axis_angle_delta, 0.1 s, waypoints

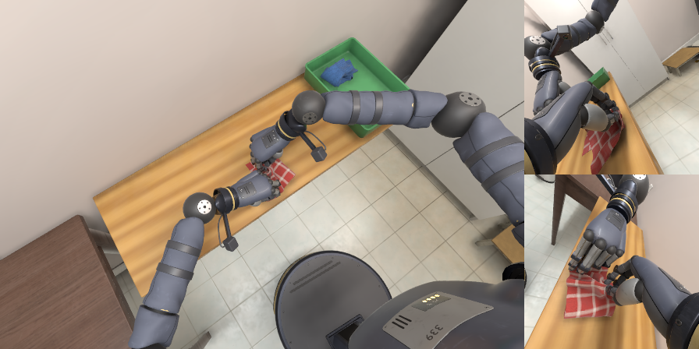R 548 51 64, 0 -1 -100, 11 99 -1, 0, tips 16 46 121, 24 57 125, 5 47 121, -10 43 56, -22 42 51. L 468 76 42, -1 -45 -89, 2 89 -45, 0, tips 19 -42 123, 22 -55 126, 5 -50 123, -10 -41 58, -22 -42 53. Base. Camera 303 191 751, 31 -16 -94, -48 -88 -1

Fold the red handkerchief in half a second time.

right position: -0.7 -1.3 0.7; rotation: 0.05 0.03 -1.00 6.6; thumb: 0.2 1.8 -0.9; index: -0.3 -1.3 -0.6; middle: 0.0 -0.5 -0.3; ring: 0.0 0.0 0.0; little: 0.0 0.0 0.0
left position: 0.0 0.0 0.0; rotation: 0.83 -0.17 0.53 0.2; gripper: 4.1; thumb: -0.4 2.4 0.1; index: 0.2 -1.9 -0.1; middle: 0.1 -2.4 0.3; ring: 0.0 0.1 0.7; little: 0.1 0.1 0.4
base: 0.0 0.0 0.0
